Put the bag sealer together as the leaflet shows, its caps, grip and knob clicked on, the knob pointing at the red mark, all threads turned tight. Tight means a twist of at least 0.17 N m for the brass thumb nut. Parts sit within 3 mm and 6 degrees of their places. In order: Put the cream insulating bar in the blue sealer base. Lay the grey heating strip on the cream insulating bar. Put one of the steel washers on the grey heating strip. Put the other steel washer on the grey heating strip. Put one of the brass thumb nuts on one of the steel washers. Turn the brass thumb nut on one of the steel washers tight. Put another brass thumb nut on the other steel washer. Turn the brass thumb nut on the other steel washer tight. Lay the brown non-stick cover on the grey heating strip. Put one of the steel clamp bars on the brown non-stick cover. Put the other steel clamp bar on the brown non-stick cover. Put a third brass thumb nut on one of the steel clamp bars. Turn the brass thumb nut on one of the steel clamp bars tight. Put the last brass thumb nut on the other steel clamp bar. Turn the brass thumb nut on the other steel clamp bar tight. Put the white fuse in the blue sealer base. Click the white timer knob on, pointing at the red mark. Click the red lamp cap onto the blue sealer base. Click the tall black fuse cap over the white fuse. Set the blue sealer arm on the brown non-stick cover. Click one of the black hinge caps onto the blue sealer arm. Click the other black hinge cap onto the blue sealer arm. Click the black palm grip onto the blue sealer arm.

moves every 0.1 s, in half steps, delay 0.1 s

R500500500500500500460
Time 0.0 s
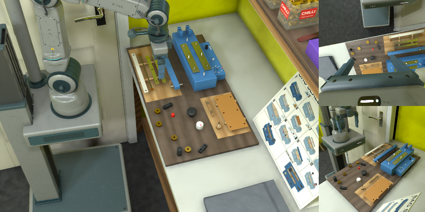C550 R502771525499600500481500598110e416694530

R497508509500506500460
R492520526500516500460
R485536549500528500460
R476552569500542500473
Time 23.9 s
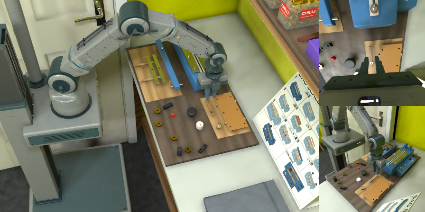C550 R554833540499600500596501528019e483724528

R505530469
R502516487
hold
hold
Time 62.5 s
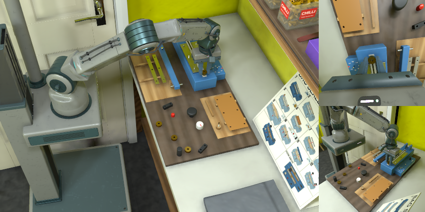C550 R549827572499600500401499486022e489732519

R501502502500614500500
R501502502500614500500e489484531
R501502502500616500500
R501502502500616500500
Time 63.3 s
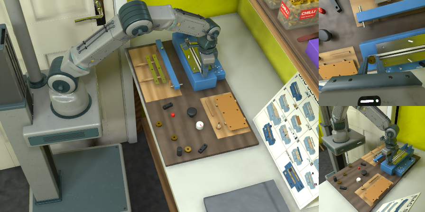C550 R549827572499600501495499600022e483724533

R501502502500614500500
R501502502498614501500
R500502500498614501500
R500502500500614500500e490496528
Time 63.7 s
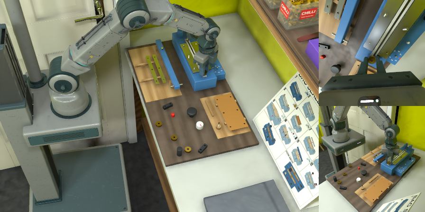C550 R549827573499600500570500572022e481723540

R500502500500614500500
R500502500500614500500
R500502500500614500500
R500500500498614501500
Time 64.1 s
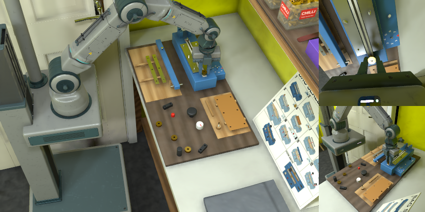C550 R549827573499600501600501497022e479722546

R500500500498614501500
R500500500500604500500e494502525
R500500500500584500500
R500500500500556500500
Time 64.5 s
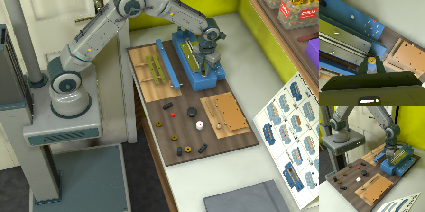C550 R549827573499600500574501432022e477722553

hold
R500500500500506500500
hold
hold
R500500500500500500510
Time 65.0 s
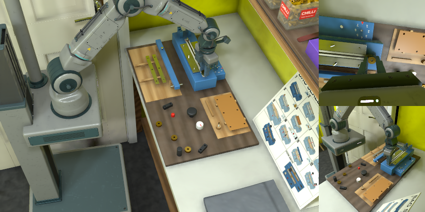C550 R549827573499600500547501412022e476722555

R500500500500500500506
hold
hold
R500500500500482500500
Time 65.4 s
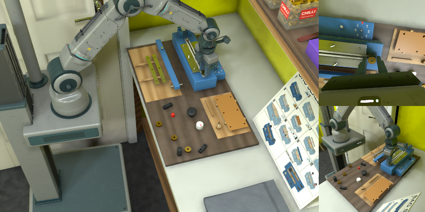C550 R549827573499600500547501412028e476722555

R500500500500448500500
R500500500500416500500
R500500500500396500500
R500500500500388500500
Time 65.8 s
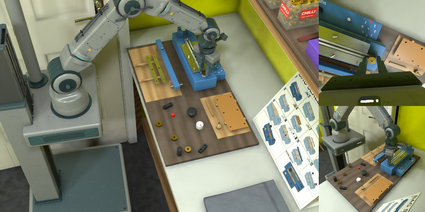C550 R549827573499600500574501432028e477722553

R500500500500386500500e510500461
R499500498500386500500
R499500498500384500500
R498500501500384500500
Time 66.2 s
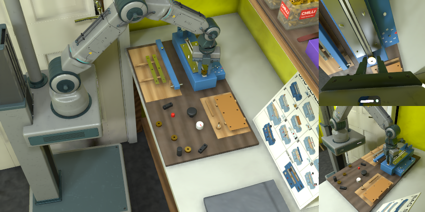C550 R549827573499600500600501507028e479722545

R500500500500384500500
R500500500501386502500
R500500500501386502500e515510462
R500500500500384500500
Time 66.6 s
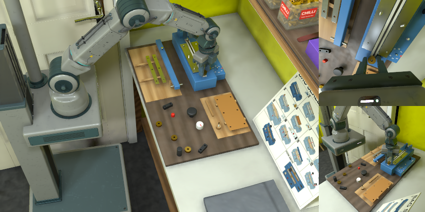C550 R549827573499600500561501579028e481723539

R499500498500384500500
R500500500500386500500
R500500500500386500500
R500500500501384502500e515518462
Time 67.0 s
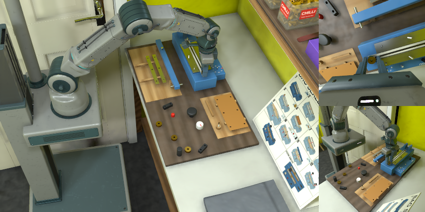C550 R549827573500600500483500599028e484725532

R500500500501384502500
R502500499500386500500
R500500500500386500500
R500500500500384500500
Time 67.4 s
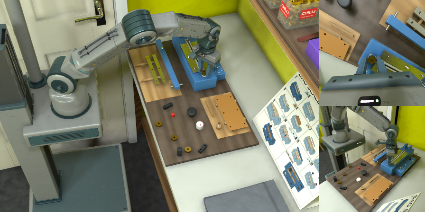C550 R549827572499600500416499554028e487728524

R501500497500384500500e515524463
R500500500500396500500
R500500500500416500500
R501500502500444500500
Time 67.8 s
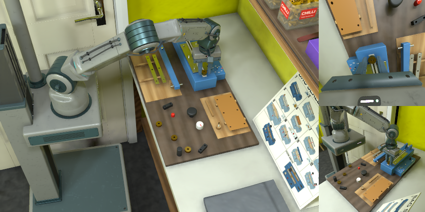C550 R549827572499600500403499476028e489733518

R500500500500474500500
hold
hold
hold
